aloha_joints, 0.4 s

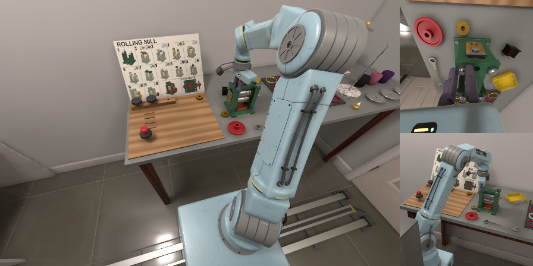R joints 34 24 25 91 -33 80 45, 545 -140 160, 0 1 -100, 96 27 0, 16. Torso joints 375. Base. Camera 14 166 557, 61 -16 -78, -25 -97 0
[0.591, 0.426, 0.437, 1.583, -0.580, 1.391, 0.790, 0.22, 0.375, 0.000, 0.000, 0.000]

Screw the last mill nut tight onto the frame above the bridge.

[0.484, 0.410, 0.267, 1.580, -0.506, 1.384, 1.595, 0.00, 0.375, 0.000, 0.000, 0.000]
